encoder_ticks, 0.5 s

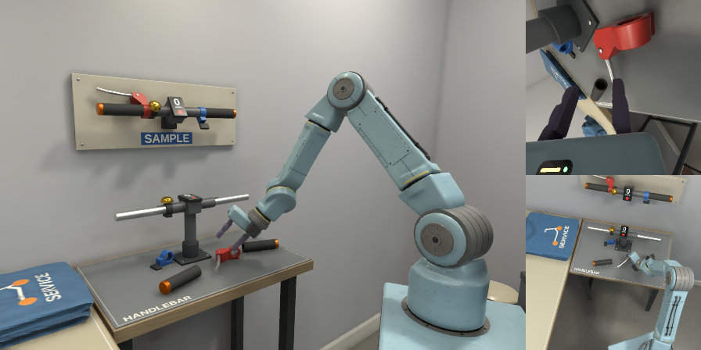R joints 35 39 24 121 -54 -19 -72, 587 -66 60, 60 30 -74, -65 -36 -67, 46. Torso joints 527. Base. Camera 182 775 410, 35 -92 -16, -93 -36 2
2450,2493,2324,3430,1430,1831,1234,46,527,0,0,2048

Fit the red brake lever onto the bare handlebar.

2471,2516,2351,3418,1397,1846,1262,46,528,0,0,2048
